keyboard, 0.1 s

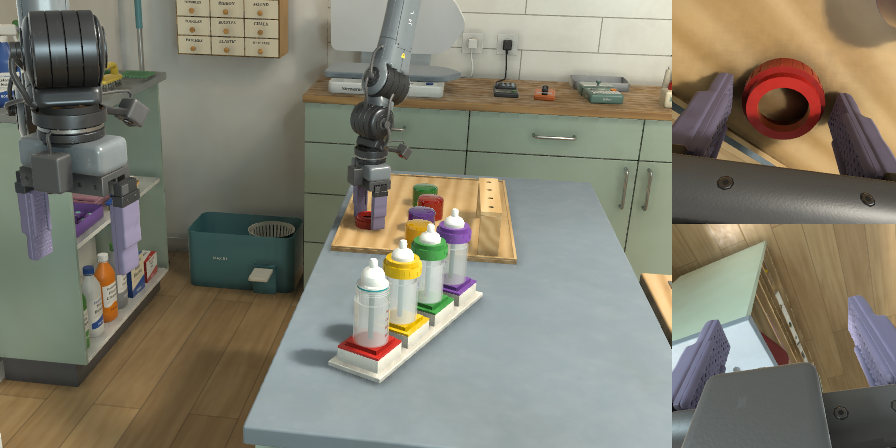R -256 324 780, 0 100 0, -95 0 32, 94. L 81 579 1616, 0 100 0, 40 0 -92, 74. Base. Camera 605, 1 35 94, 100 -2 0

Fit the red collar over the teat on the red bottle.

L> x28
